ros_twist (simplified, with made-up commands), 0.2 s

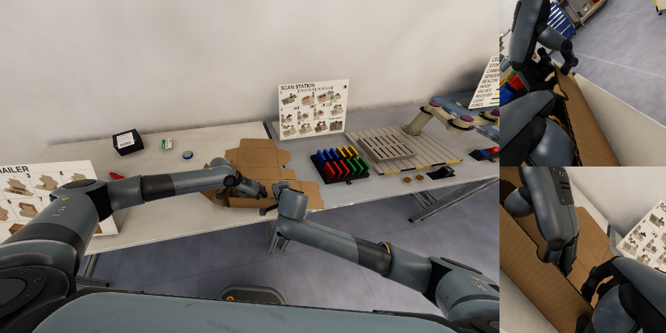R 466 -95 56, 6 -14 -99, 99 16 3, 4, tips 17 31 106, 25 57 103, 6 45 71, -13 40 63. L 482 22 17, 1 -3 -100, -3 100 -3, 87, tips 17 8 123, 28 -96 125, 6 -95 124, -17 -98 121. Base. Head 4 50. Camera 123 4 665, 65 4 -76, 6 -100 0

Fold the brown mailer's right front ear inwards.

right_twist: {linear: {x: -0.013, y: 0.015, z: -0.001}, angular: {x: -0.01, y: 0.01, z: -0.01}}
right_gripper: {position: 0.000}
right_thumb: {thumb_x: 0.003, thumb_y: 0.019, thumb_z: -0.007}
right_index: {index_x: 0.002, index_y: -0.010, index_z: 0.001}
right_middle: {middle_x: 0.000, middle_y: 0.003, middle_z: -0.007}
right_ring: {ring_x: 0.000, ring_y: 0.000, ring_z: -0.009}
left_twist: {linear: {x: 0.000, y: 0.000, z: 0.000}, angular: {x: 0.00, y: 0.00, z: 0.00}}
left_gripper: {position: 0.072}
left_thumb: {thumb_x: 0.000, thumb_y: 0.000, thumb_z: 0.000}
left_index: {index_x: 0.000, index_y: 0.000, index_z: 0.000}
left_middle: {middle_x: 0.000, middle_y: 0.000, middle_z: 0.000}
left_ring: {ring_x: 0.000, ring_y: 0.000, ring_z: 0.000}
cmd_vel: {linear: {x: 0.000, y: 0.000}, angular: {z: 0.00}}
head: {pan: 0.00, tilt: 0.00}
